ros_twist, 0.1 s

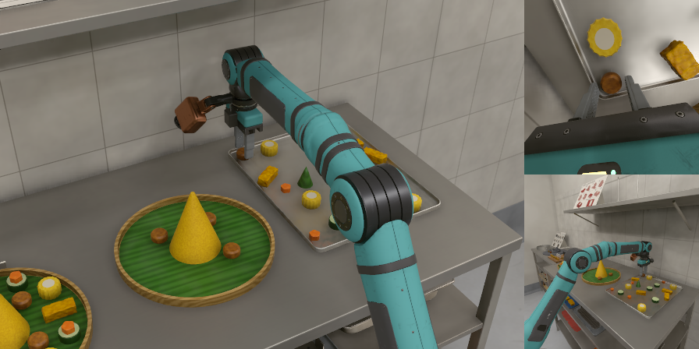R 967 45 32, -1 0 -100, -100 -8 1, 44. Base. Camera -423 566 1023, 75 -31 -58, -37 -93 2

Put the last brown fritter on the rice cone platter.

twist: {linear: {x: 0.000, y: 0.000, z: 0.000}, angular: {x: 0.02, y: -0.03, z: 0.00}}
gripper: {position: 0.041}
cmd_vel: {linear: {x: 0.000, y: 0.000}, angular: {z: 0.00}}
